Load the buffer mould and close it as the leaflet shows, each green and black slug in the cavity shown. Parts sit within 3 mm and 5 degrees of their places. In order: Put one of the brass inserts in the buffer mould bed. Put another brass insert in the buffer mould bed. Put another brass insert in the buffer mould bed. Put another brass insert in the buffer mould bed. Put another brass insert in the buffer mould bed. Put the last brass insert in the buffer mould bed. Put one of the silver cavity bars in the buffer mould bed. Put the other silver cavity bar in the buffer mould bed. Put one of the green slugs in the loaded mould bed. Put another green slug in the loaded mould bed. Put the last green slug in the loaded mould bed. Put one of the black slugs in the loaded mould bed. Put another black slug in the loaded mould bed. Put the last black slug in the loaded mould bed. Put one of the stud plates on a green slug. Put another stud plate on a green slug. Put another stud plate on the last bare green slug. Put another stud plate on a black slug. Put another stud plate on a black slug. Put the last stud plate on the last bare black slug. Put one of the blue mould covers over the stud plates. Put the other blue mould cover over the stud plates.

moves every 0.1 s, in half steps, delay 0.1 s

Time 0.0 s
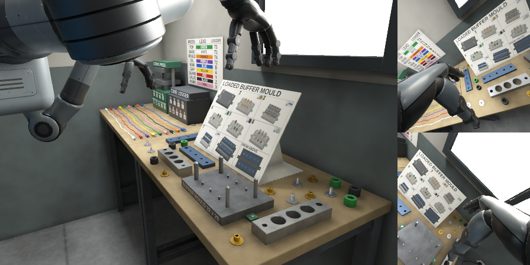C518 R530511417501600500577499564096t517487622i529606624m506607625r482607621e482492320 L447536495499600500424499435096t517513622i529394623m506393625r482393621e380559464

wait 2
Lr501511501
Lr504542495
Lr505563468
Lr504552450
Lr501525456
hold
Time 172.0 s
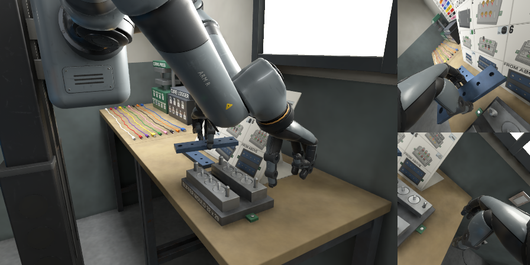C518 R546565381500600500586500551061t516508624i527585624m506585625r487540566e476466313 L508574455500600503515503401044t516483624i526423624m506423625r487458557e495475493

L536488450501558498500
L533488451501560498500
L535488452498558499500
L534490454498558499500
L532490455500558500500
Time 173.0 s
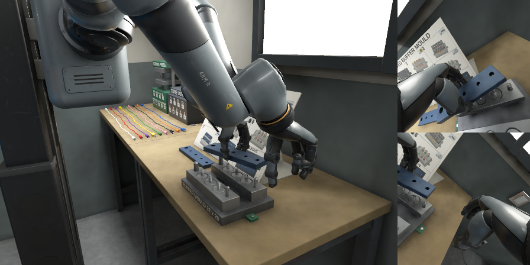C518 R546565381500600500586500551061t516508624i527585624m506585625r487540566e476466313 L525574431502600502420503440044t516483624i526423624m506423625r487458557e494468480

L501506492498518499500
L500502496498508499500
hold
hold
Lt504470492i499515498r500499500
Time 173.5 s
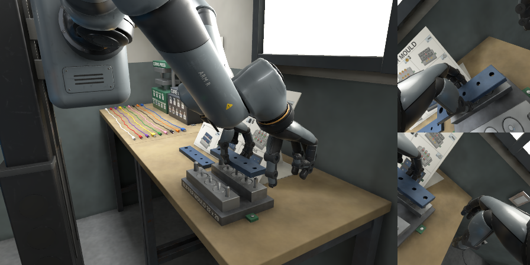C518 R546565381500600500586500551061t516508624i527585624m506585625r487540566e476466313 L526576429503600501412503452044t516483624i526423624m506423625r487458557e494468480

hold
hold
hold
L497492501
hold
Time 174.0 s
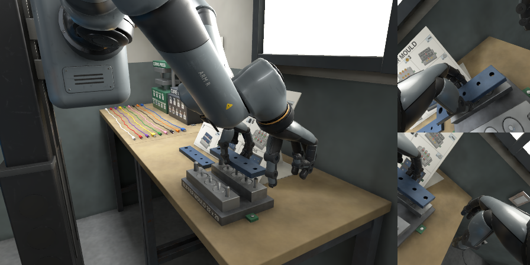C518 R546565381500600500586500551061t516508624i527585624m506585625r487540566e476466313 L526576429503600501413503451044t517483624i526423625m506423625r486457557e494468480

hold
hold
L501492498
L502494494502502501500
L503496493
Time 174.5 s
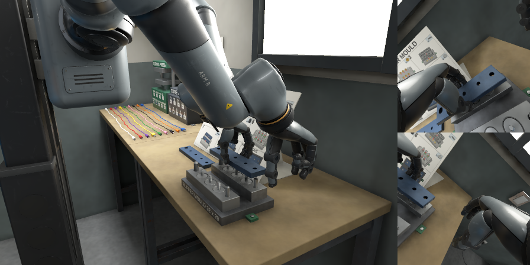C518 R546565381500600500586500551061t516508624i527585624m506585625r487540566e476466313 L526576429503600501413503452044t517483624i526423625m506423625r486457557e494468480

L502500494501502503500
L501502498
L499502502
L499502502
L498502499
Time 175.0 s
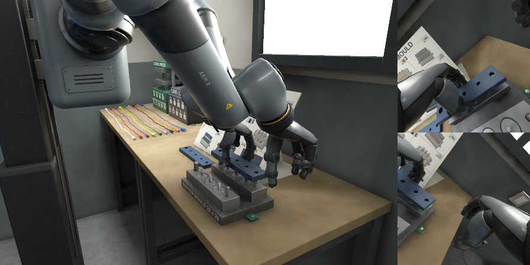C518 R546565381500600500586500551061t516508624i527585624m506585625r487540566e476466313 L527578429501600502412502453044t517483624i526423625m506423625r486457557e495470479

L498504499
L498502499
L497502501
L497502501
L498502499
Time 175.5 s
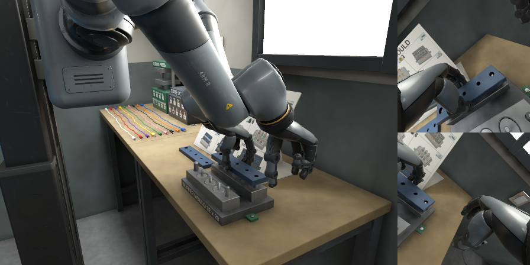C518 R546565381500600500586500551061t516508624i527585624m506585625r487540566e476466313 L527581429501600502412502453044t517483624i526423625m506423625r486457557e495472478

L498502499
L498504499
L497504501
L497502501
L500502500
